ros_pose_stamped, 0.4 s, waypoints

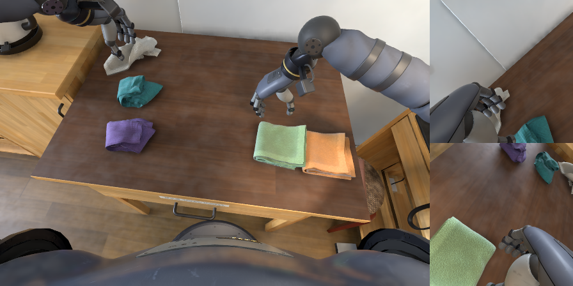R 465 -168 871, -10 -36 -93, 23 90 -37, 60, tips 15 9 124, 21 85 125, 4 85 125, -13 84 122, -28 87 109. L 595 236 979, 5 -2 -100, -97 24 -6, 46, tips 15 -17 125, 21 -77 125, 4 -78 125, -13 -78 122, -27 -80 109. Base. Head 0 62. Camera 112 0 1347, 47 0 -88, 0 -100 0
right_pose: {position: {x: 0.4647, y: -0.1680, z: 0.8710}, orientation: {x: -0.122, y: -0.974, z: 0.188, w: 0.026}}
right_gripper: {position: 0.0603}
right_thumb: {thumb_x: 0.0148, thumb_y: 0.0094, thumb_z: 0.1244}
right_index: {index_x: 0.0206, index_y: 0.0847, index_z: 0.1250}
right_middle: {middle_x: 0.0036, middle_y: 0.0847, middle_z: 0.1248}
right_ring: {ring_x: -0.0125, ring_y: 0.0845, ring_z: 0.1216}
right_little: {little_x: -0.0277, little_y: 0.0872, little_z: 0.1094}
left_pose: {position: {x: 0.5952, y: 0.2357, z: 0.9795}, orientation: {x: -0.615, y: 0.788, z: -0.023, w: 0.016}}
left_gripper: {position: 0.0458}
left_thumb: {thumb_x: 0.0152, thumb_y: -0.0165, thumb_z: 0.1247}
left_index: {index_x: 0.0211, index_y: -0.0773, index_z: 0.1253}
left_middle: {middle_x: 0.0038, middle_y: -0.0775, middle_z: 0.1252}
left_ring: {ring_x: -0.0129, ring_y: -0.0777, ring_z: 0.1216}
left_little: {little_x: -0.0274, little_y: -0.0797, little_z: 0.1093}
base: {forward: 0.0000, left: 0.0000, turn_left: 0.000}
head: {pan: 0.000, tilt: 1.082}

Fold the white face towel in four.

right_pose: {position: {x: 0.4664, y: -0.1678, z: 0.8703}, orientation: {x: -0.122, y: -0.974, z: 0.188, w: 0.027}}
right_gripper: {position: 0.0474}
right_thumb: {thumb_x: 0.0148, thumb_y: 0.0154, thumb_z: 0.1244}
right_index: {index_x: 0.0206, index_y: 0.0785, index_z: 0.1250}
right_middle: {middle_x: 0.0036, middle_y: 0.0780, middle_z: 0.1249}
right_ring: {ring_x: -0.0125, ring_y: 0.0784, ring_z: 0.1216}
right_little: {little_x: -0.0276, little_y: 0.0799, little_z: 0.1096}
left_pose: {position: {x: 0.6052, y: 0.2557, z: 0.9745}, orientation: {x: -0.611, y: 0.791, z: -0.023, w: 0.020}}
left_gripper: {position: 0.0439}
left_thumb: {thumb_x: 0.0152, thumb_y: -0.0175, thumb_z: 0.1247}
left_index: {index_x: 0.0211, index_y: -0.0763, index_z: 0.1253}
left_middle: {middle_x: 0.0038, middle_y: -0.0765, middle_z: 0.1252}
left_ring: {ring_x: -0.0129, ring_y: -0.0767, ring_z: 0.1217}
left_little: {little_x: -0.0274, little_y: -0.0787, little_z: 0.1093}
base: {forward: -0.0005, left: 0.0000, turn_left: 0.000}
